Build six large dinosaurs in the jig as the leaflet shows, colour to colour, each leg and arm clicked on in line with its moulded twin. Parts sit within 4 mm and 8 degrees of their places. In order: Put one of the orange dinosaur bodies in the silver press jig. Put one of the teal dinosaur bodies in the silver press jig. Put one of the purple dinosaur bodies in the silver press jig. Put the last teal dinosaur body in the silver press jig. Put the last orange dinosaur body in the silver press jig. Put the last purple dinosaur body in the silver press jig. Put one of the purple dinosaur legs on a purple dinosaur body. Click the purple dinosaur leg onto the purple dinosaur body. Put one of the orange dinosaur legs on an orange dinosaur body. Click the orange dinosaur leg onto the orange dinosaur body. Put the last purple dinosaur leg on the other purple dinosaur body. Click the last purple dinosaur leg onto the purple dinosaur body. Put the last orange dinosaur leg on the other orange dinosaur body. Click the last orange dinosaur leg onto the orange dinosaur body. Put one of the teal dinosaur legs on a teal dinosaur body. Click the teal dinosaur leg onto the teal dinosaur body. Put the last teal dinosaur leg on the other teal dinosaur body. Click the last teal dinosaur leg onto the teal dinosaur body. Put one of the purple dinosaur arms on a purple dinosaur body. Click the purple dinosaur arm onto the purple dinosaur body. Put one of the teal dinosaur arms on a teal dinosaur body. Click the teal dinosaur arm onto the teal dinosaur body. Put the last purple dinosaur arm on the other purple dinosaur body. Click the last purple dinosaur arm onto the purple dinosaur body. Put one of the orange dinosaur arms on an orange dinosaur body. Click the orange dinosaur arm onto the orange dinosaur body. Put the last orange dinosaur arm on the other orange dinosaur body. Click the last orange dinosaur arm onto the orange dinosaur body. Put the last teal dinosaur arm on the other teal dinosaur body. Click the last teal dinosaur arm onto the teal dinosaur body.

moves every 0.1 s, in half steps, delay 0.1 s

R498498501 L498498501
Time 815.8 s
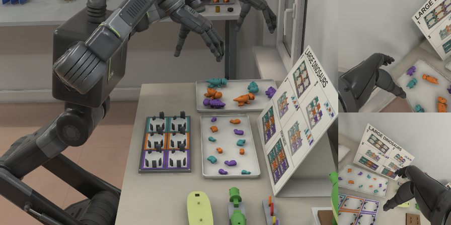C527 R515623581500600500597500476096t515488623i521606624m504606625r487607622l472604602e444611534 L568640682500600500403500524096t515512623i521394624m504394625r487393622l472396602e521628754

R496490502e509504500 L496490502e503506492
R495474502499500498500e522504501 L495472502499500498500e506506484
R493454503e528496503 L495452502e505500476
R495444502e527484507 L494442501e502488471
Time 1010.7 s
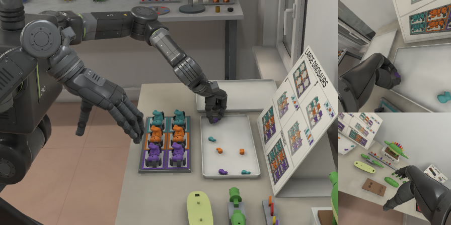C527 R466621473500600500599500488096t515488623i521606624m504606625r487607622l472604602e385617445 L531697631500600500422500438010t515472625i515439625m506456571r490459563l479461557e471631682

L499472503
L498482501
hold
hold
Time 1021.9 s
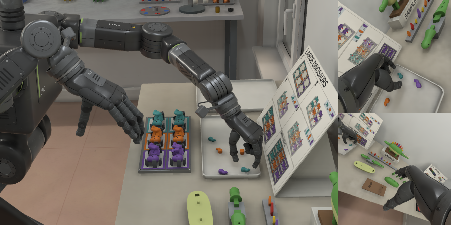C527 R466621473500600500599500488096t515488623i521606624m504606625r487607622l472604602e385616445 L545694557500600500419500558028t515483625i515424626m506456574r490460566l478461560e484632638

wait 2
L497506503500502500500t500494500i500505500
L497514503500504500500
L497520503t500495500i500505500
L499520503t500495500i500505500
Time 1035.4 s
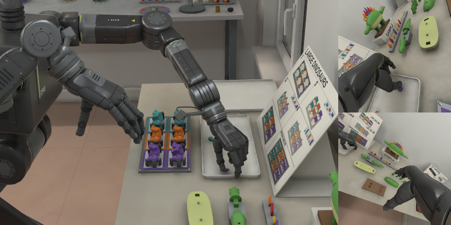C527 R466621473500600500599500488096t515488623i521606624m504606625r487607622l472604602e385616445 L533697550507599489444513582028t515483624i515424625m506457574r490460566l478461559e485625642

L499486507
L494486516506500504500
L489486529510500508500
L485486540516500510500
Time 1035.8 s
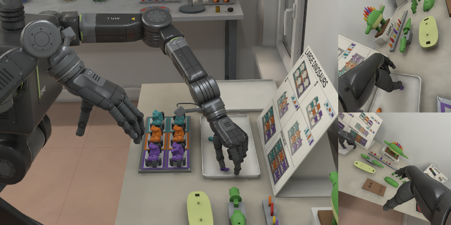C527 R466621473500600500599500488096t515488623i521606624m504606625r487607622l472604602e385616445 L533695553505600493444509582028t515483624i515424625m506457574r490460566l478461559e485623644

L485486540516500510500
L490494526
L494502511503500503500
hold
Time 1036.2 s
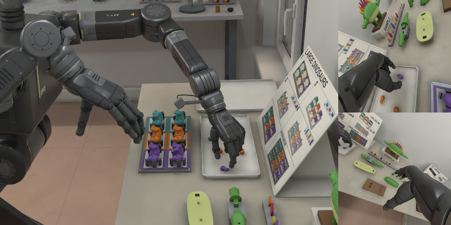C527 R466621473500600500599500488096t515488623i521606624m504606625r487607622l472604602e385616445 L531694559500600500443500582028t515483624i515424625m506457574r490460566l478461559e485620646

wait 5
L498496501
hold
hold
hold
L500506504500486500500t500495500i500504500e500486491
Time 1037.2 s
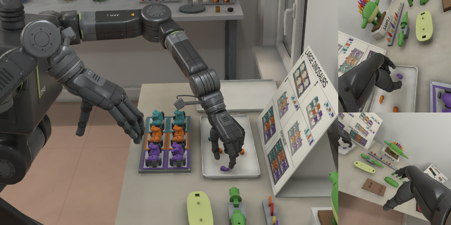C527 R466621473500600500599500488096t515488623i521606624m504606625r487607622l472604602e385616445 L530694559500600500443500582028t515483624i515424625m506457574r490460566l478461559e485620646

L502516505500472500500
L502520505500476500500t500495500i500504500
L500520504500488500500t500495500i500504500
L499516503t500496500i500504500
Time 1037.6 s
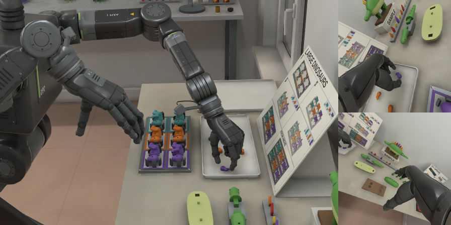C527 R466621473500600500599500488096t515488623i521606624m504606625r487607622l472604602e385616445 L531698559500600500432500573020t515477625i515428625m506457574r490460566l478461559e485619644

L499510503t500496500i500504500
Lt500495500i500504500
Li500504500
Lt500495500i500504500
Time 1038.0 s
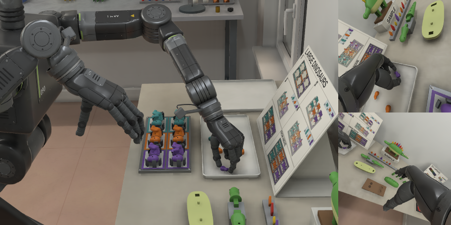C527 R466621473500600500599500488096t515488623i521606624m504606625r487607622l472604602e385616445 L531699559500600500432500573014t515473625i515432625m506457574r490460566l478461559e485620644

Lt500495500i500505500
Lt500495500
Lt500495500i500505500
Lt500497499i500503499
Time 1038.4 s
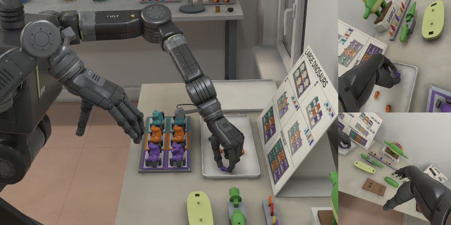C527 R466621473500600500599500488096t515488623i521606624m504606625r487607622l472604602e385616445 L531699559500600500432500573008t515469625i515435626m506457574r490460566l478461559e485620644

Lm500500498r500499498l501500499
L498498501l501500498
Lm500500497r500499498
L498496501
L499492503
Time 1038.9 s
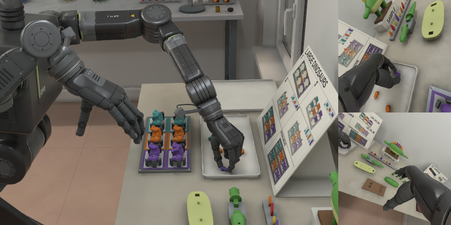C527 R466621473500600500599500488096t515488623i521606624m504606625r487607622l472604602e385616445 L531699559500600500432500573008t515469625i515436625m506457571r491459563l479461557e485620644

L499484503
L499478503
L498472501
L498472501
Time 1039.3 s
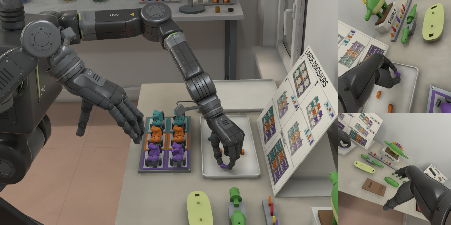C527 R466621473500600500599500488096t515488623i521606624m504606625r487607622l472604602e385616445 L531696559500600500432500573008t515469625i515435625m506457571r491459563l479461557e485618644

L498480501
hold
hold
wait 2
L484486507500514500500
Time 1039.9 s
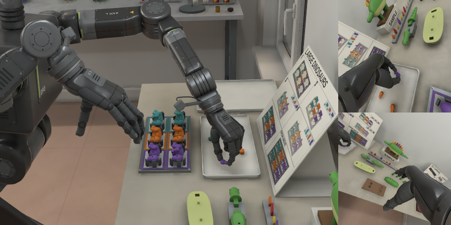C527 R466621473500600500599500488096t515488623i521606624m504606625r487607622l472604602e385616445 L531693559500600500432500573008t515469625i515435625m506457571r491459563l479461557e485617645

L466472511500532500500
L444460517500556500500
L429456519500574500500
L428466520498586501500
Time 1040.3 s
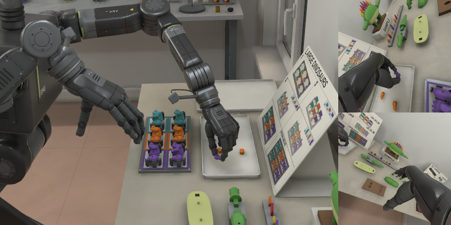C527 R466621473500600500599500488096t515488623i521606624m504606625r487607622l472604602e385616445 L523688561500600500454500589008t515469625i515435625m506457571r491459563l479461557e484616653

L434482519499590503500
L434496519499596503500
L431498518499602503500
L427500518501608502500e505534467
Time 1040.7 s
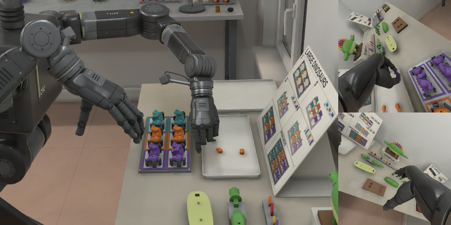C527 R466621473500600500599500488096t515488623i521606624m504606625r487607622l472604602e385616445 L510685565500600500516500599008t515469625i515435625m506457571r491459563l479461557e483626656

L427498518501610502500e509518452
L427498518502610504500e509510443
L428498520502610504500e508506439
L428500520503608501500e505500438
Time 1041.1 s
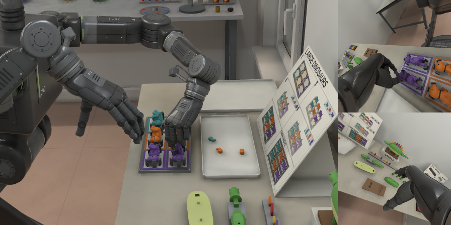C527 R466621473500600500599500488096t515488623i521606624m504606625r487607622l472604602e385617445 L495685568499600500580500560008t515469625i515435625m506457571r491459563l479461557e484629647

L428500520503606501500e504496441
L436500518503594501500e502496446
L451504513503574501500e502500455
L469504510503548501500e499500470
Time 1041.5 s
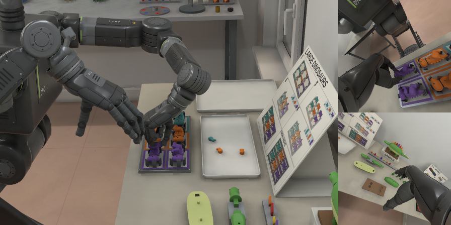C527 R466621473500600500599500488096t515488623i521606624m504606625r487607622l472604602e385616445 L482685571500600501600500496008t515469625i515435625m506457571r491459563l479461557e485628638

L485508507503522501500
L495504504
hold
hold
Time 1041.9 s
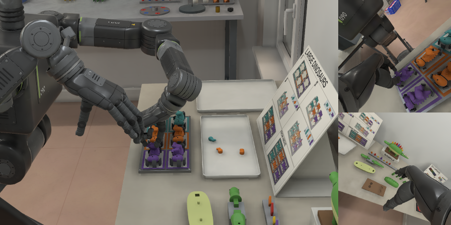C527 R466621473500600500599500488096t515488623i521606624m504606625r487607622l472604602e385616445 L479686572500600502598501481008t515469625i515435625m506457571r491459563l479461557e485629636

hold
L500504500
L499510498
L497512499500502500500
L498512501
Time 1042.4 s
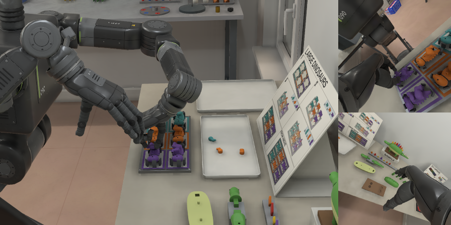C527 R466621473500600500599500488096t515488623i521606624m504606625r487607622l472604602e385616445 L479688572500600502598501481008t515469625i515435625m506457571r491459563l479461557e485630635

L499512503
L499510503
L499504503
hold
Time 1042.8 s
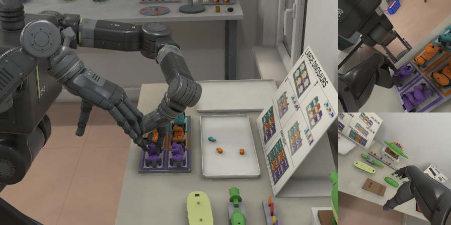C527 R466621473500600500599500488096t515488623i521606624m504606625r487607622l472604602e385616445 L479690572500600502598501480008t515469625i515436625m506457571r491459563l479461557e484631635

hold
Lt500499500i500501500
Lt500499500i500501500
Lt500501500i500499500
Lt500502500i500498500
Lt500503500i500497500
Lt500503500i500497500
Lt500504500i500499500m500500501r500500501l500500501
Lm500500502r500500502
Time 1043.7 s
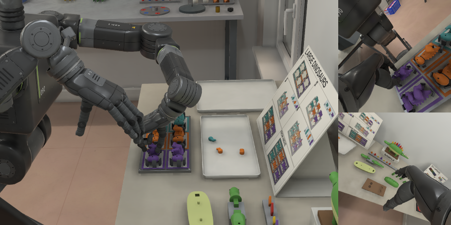C527 R466621473500600500599500488096t515488623i521606624m504606625r487607622l472604602e385616445 L479690572500600502598501480012t515472625i516432625m506457571r491459563l479461557e484631635

Ll500500502
Lm500500502r500501501
L499496503r500501501
L499492503
L495486502
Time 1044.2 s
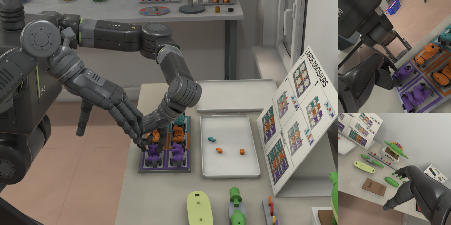C527 R466621473500600500599500488096t515488623i521606624m504606625r487607622l472604602e385616445 L479690572500600502598501480015t515475625i516432625m506457573r491460566l479461559e484631635

L487480506
L480482509m500499501
L476490511
L480500509
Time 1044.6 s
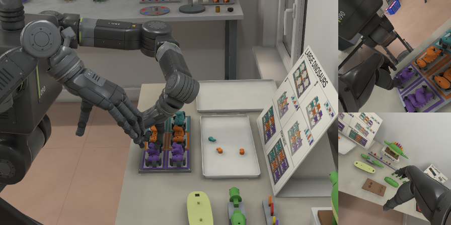C527 R466621473500600500599500488096t515488623i521606624m504606625r487607622l472604602e385616445 L477687573500600502598501480015t515475625i516432625m506457574r491460566l479461559e485630637

L489510505
L496516502
L498522501t500499500e500506496
L499526503
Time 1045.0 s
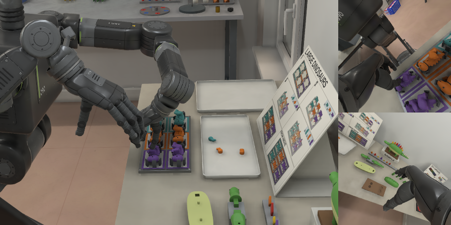C527 R465621473500600500599500488096t515488623i521606624m504606625r487607622l472604602e385616445 L475688573500600502598500480016t515475625i516432625m506456574r491460566l479461559e485630638

hold
L499516503t499499500
L499498503
L499490503
